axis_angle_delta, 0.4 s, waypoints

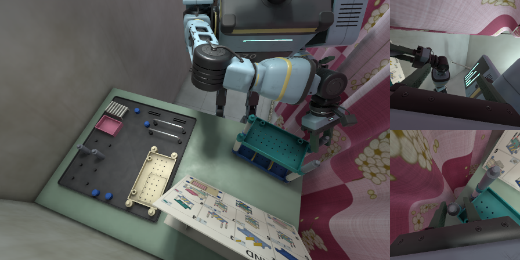R 508 149 184, 52 26 -82, 46 -89 1, 40. L 252 223 224, 55 -24 80, -81 9 58, 110. Base. Camera 741 -231 741, -46 -4 -89, -2 100 -3

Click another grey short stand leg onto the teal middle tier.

right position: 0.1 -1.2 5.9; rotation: -0.11 0.31 -0.94 0.6
left position: 0.0 0.0 0.0
base: 0.0 0.0 0.0
